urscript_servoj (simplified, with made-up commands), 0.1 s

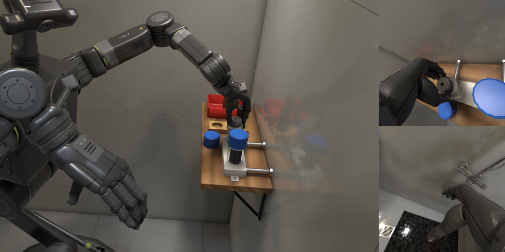R joints 129 77 -75 119 -87 98 -138, 401 -340 275, 0 0 -100, 100 0 0, 96, tips 15 -12 123, 21 106 124, 4 106 125, -13 107 122, -28 104 102. L joints 126 40 -115 95 73 -88 100, 585 277 124, 0 0 -100, -66 -75 0, 37, tips 15 -20 124, 24 -72 126, 6 -72 125, -10 -43 56, -22 -42 51. Torso joints 191. Base. Camera 592 -729 688, -14 85 -52, 98 19 6
right: servoj([2.2519, 1.3430, -1.3172, 2.0684, -1.5254, 1.7079, -2.4157])
right: rq_move(0)
right: set_thumb([0.015, -0.012, 0.123])
right: set_index([0.021, 0.106, 0.124])
right: set_middle([0.004, 0.106, 0.125])
right: set_ring([-0.013, 0.107, 0.122])
right: set_little([-0.028, 0.104, 0.102])
left: servoj([2.1945, 0.7063, -2.0087, 1.6550, 1.2738, -1.5295, 1.7495])
left: rq_move(156)
left: set_thumb([0.015, -0.020, 0.124])
left: set_index([0.024, -0.072, 0.126])
left: set_middle([0.006, -0.072, 0.125])
left: set_ring([-0.010, -0.043, 0.056])
left: set_little([-0.022, -0.042, 0.051])
set_torso([0.191])
set_base([0.000, 0.000, 0.0000])

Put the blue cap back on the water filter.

right: servoj([2.2517, 1.3446, -1.3173, 2.0696, -1.5254, 1.7074, -2.4156])
left: servoj([2.2315, 0.7013, -1.9884, 1.6370, 1.3077, -1.5743, 1.7263])
left: rq_move(117)
left: set_thumb([0.015, -0.011, 0.124])
left: set_index([0.024, -0.083, 0.126])
left: set_middle([0.006, -0.083, 0.125])
left: set_ring([-0.010, -0.042, 0.059])
left: set_little([-0.022, -0.041, 0.054])
set_base([0.000, 0.000, 0.0002])
